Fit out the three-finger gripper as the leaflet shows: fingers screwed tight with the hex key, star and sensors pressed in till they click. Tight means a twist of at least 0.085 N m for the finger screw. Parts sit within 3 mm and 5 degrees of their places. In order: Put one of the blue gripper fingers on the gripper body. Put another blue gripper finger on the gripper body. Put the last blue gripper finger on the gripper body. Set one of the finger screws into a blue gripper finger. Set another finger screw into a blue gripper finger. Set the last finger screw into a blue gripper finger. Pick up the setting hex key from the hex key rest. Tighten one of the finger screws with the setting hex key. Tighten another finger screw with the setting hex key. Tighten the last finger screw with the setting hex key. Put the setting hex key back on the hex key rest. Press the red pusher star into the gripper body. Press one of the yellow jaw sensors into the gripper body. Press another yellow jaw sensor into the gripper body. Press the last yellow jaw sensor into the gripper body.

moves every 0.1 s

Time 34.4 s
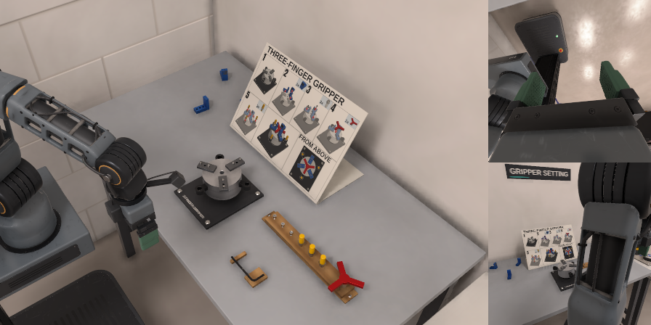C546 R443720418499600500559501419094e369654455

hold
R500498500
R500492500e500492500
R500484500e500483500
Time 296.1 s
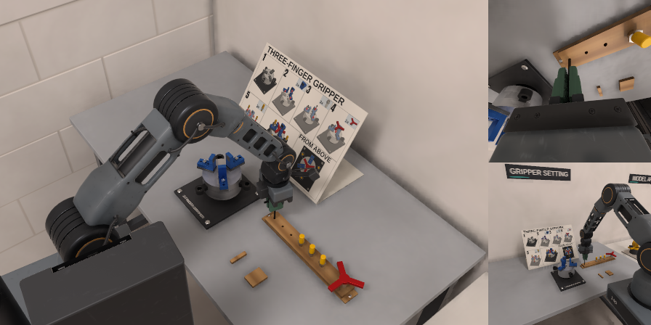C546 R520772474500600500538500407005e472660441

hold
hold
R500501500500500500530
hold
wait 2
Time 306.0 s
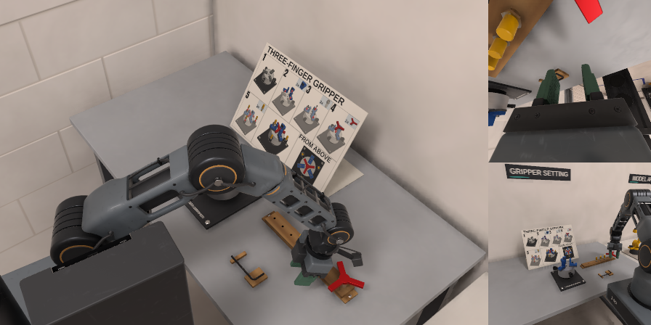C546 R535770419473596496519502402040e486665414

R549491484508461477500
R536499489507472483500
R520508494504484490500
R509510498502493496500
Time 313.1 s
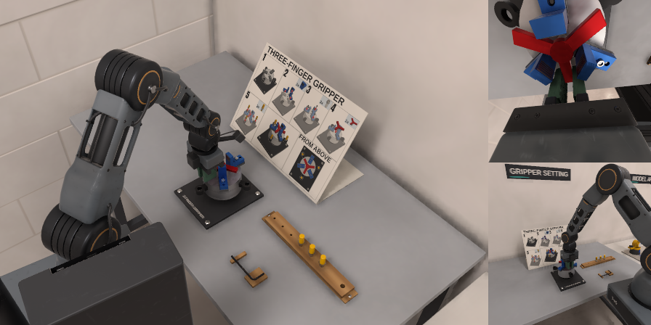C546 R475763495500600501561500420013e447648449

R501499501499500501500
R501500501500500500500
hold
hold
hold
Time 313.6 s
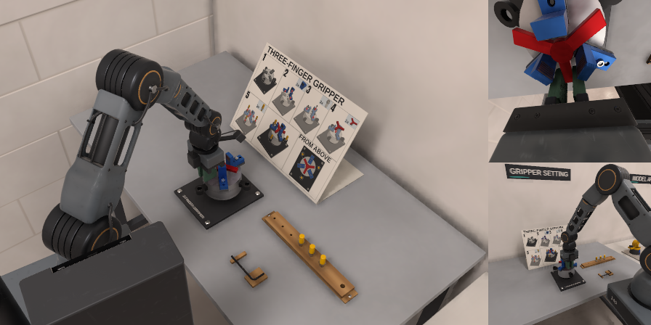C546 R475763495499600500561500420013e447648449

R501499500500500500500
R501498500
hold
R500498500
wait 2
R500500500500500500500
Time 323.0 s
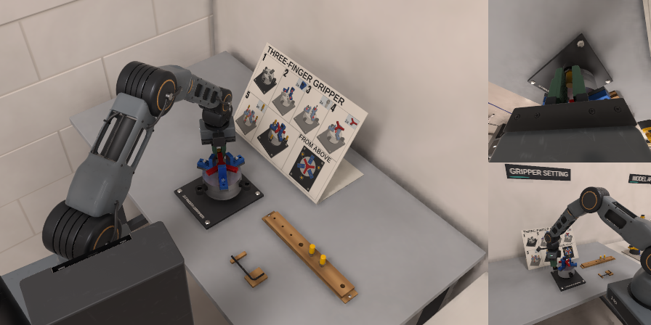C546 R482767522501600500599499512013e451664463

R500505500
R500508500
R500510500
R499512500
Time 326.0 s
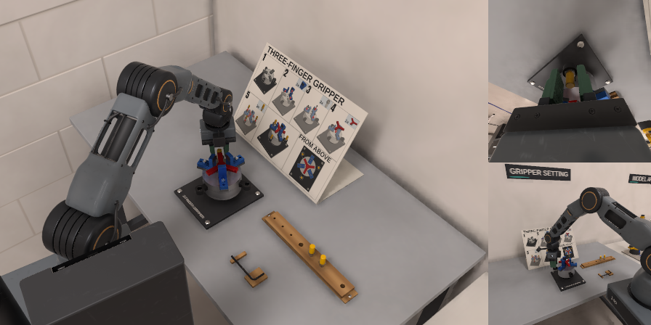C546 R482768522500600500599500512027e451665464

R500497500
R499484500
R499468499
R501454498
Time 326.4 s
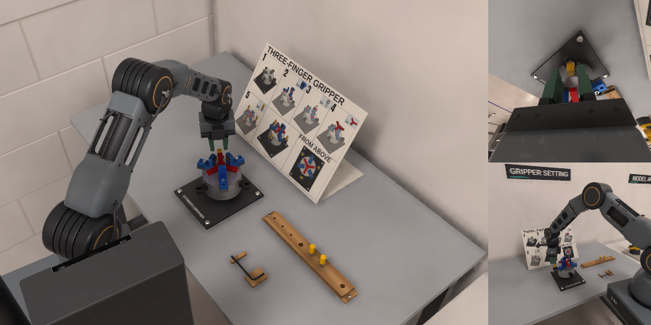C546 R482758521501600500599499512027e450661461

R506451493500502500500
R519466477500509500500
R530487461499516500500
R536505453499519501500
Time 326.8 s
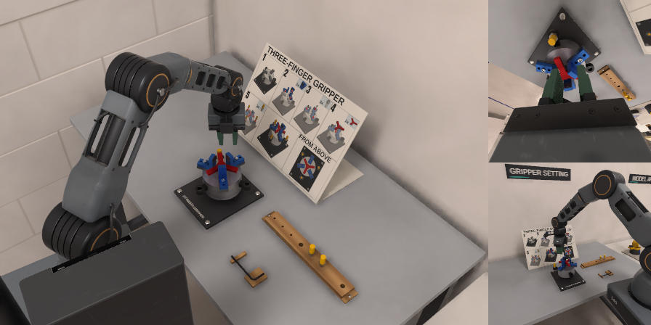C546 R489746512501600500600499499027e450651452

R537515452500519501500
R537518451500519500500
R537517451500518499500
R537518451499518500500
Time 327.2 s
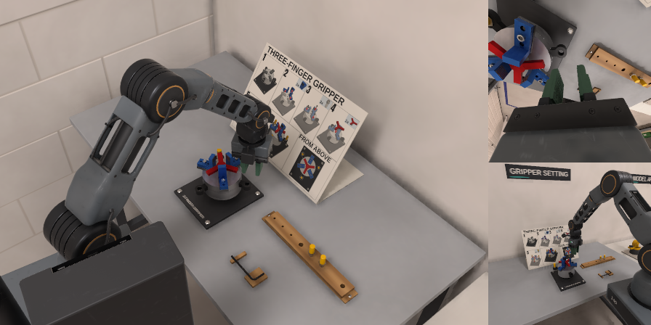C546 R507754488500600500595500468027e459650444

R537518452499519500500
R537518452500519500500
R537518451500519500500
R537518451499519500500
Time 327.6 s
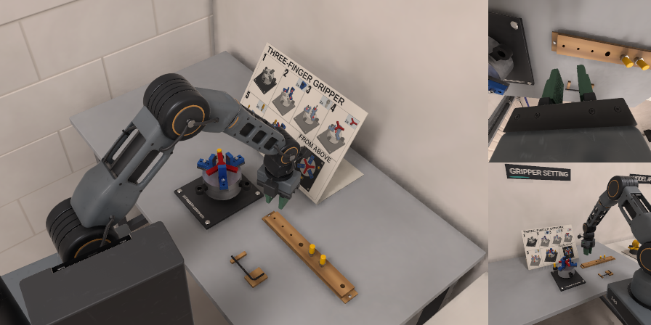C546 R523762467499600500582501443027e469654436

R537518452499518499500
R537517453500518499500
R534516456500517500500
R526513465500513500500
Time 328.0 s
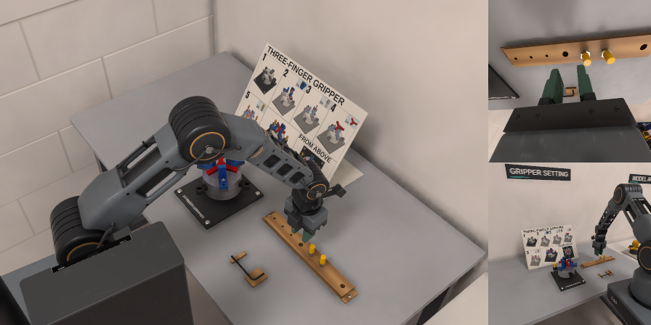C546 R537769449499600500566501425027e479660427

R517509477499509499500
R509504489
hold
R500500501500500500500
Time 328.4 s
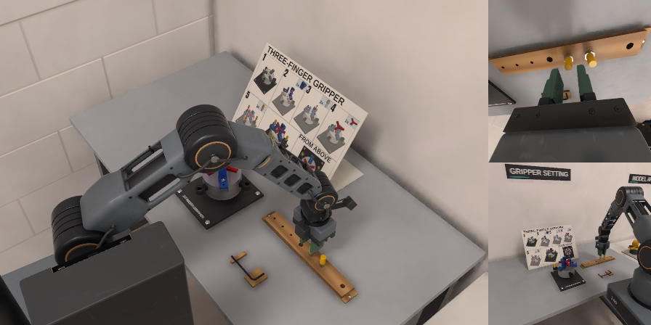C546 R541771442500600499560500420027e482663425

hold
hold
R500507500
R500515500
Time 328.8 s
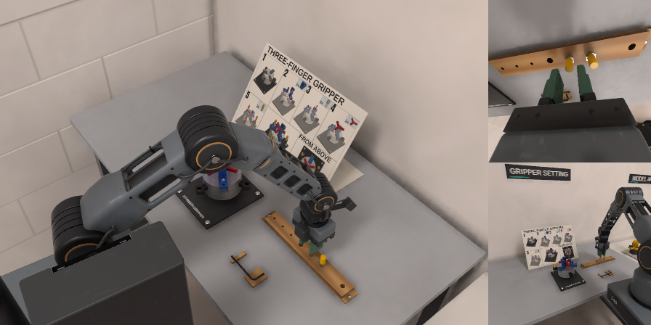C546 R541773442500600500560500420027e483664425

R500518500
R500515500
R500509500
hold
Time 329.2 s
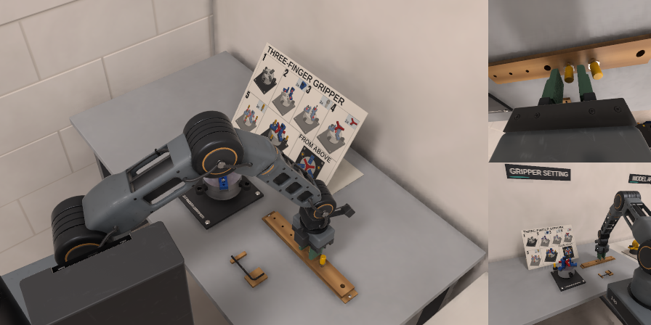C546 R541779442500600500560500420027e485668426

hold
R500499500500500500474
hold
R500500500
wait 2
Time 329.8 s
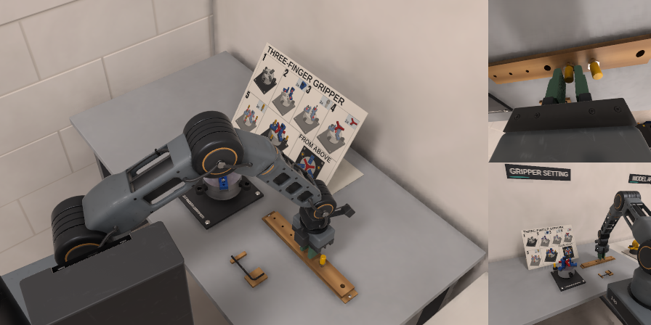C546 R541778442500600500560500420014e485668425

hold
hold
hold
R500486500
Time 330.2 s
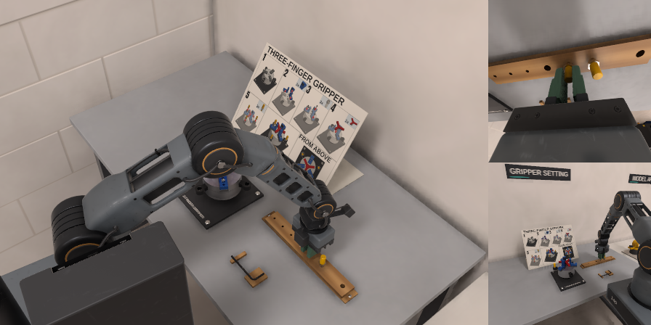C546 R541778442499600500560500420013e485668425

R498472502
R486465509
R472465518
R458473526
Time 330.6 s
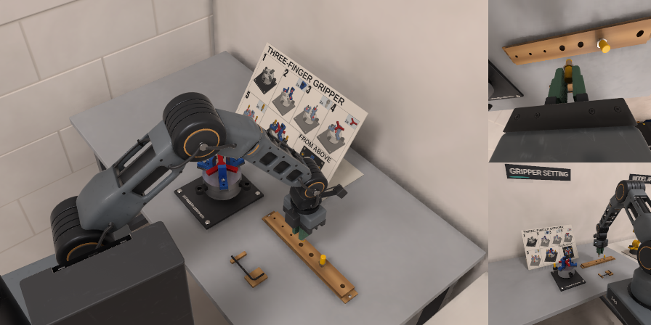C546 R535765446500600500560500420013e477657426

R450483531
R446487533
R446488534
R446488533
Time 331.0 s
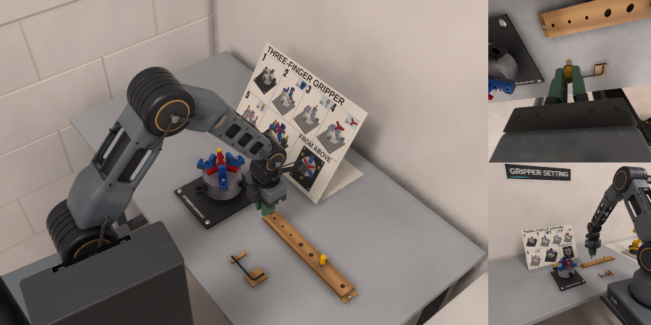C546 R510758463500600499560499420013e463647431

R447488534
R446488534
R446489534
R446489533
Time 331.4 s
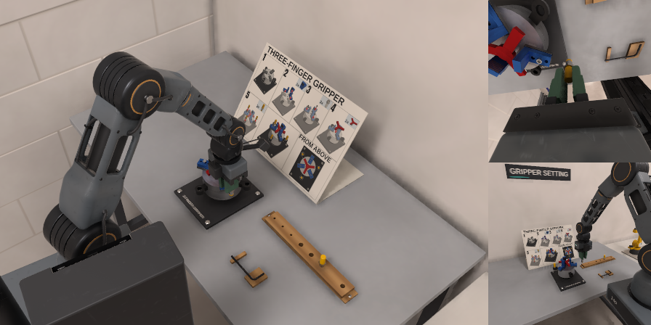C546 R487752477501600499560499420013e450641435

R447490533
R453502529
R463515524
R479524514
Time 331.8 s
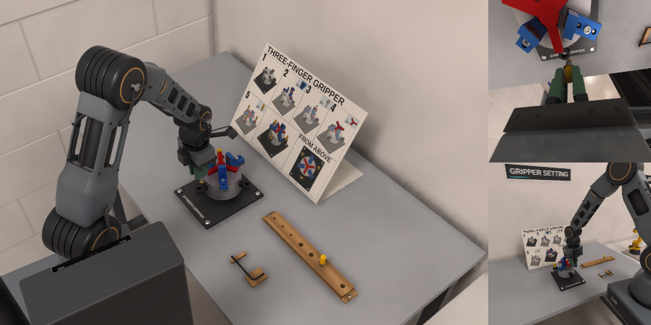C546 R470754488500600499560499420013e441640441

R493525505
R499516501501500500500
hold
hold
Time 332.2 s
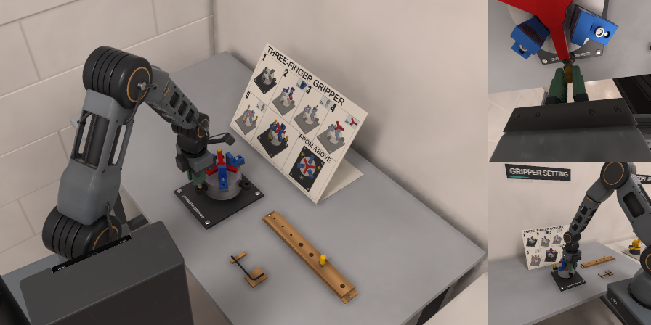C546 R468761489500600500560499420013e443643445

hold
hold
R500502500
R500504500
R500505501
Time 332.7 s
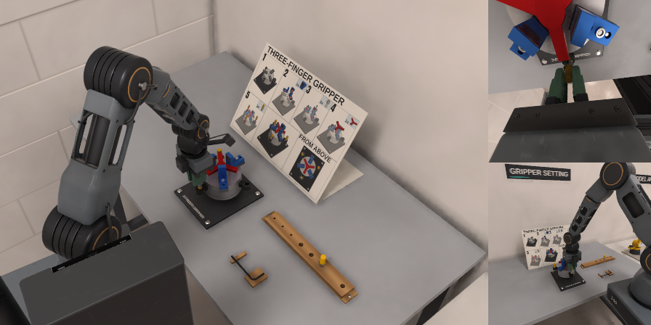C546 R468761489500600500560499420013e443644446

R499505501
R499504500
R500504500
R500505499
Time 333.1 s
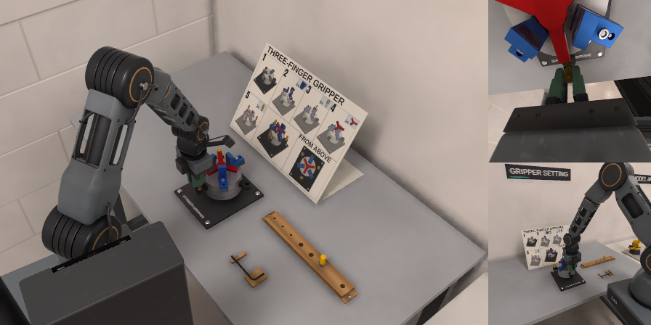C546 R468763490500600500560500420013e444645447

R500507499
R500509499
R500507500
R501505500
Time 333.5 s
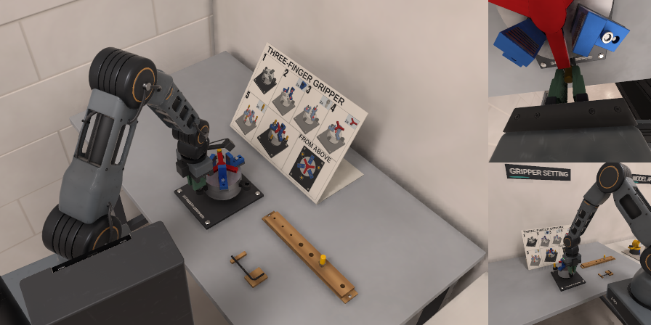C546 R468766490500600500560500420013e444646448

R501505500
R500505500
R500505500
R500506500
